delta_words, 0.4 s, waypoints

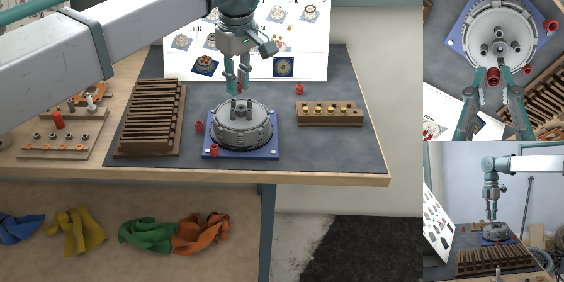R 29 464 698, 1 100 1, -80 1 -60, 18. Base. Camera 581, -3 66 75, 100 5 0

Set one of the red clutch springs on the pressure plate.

R left 10 down 4 near 8 ccw 3 close 3 B500500500
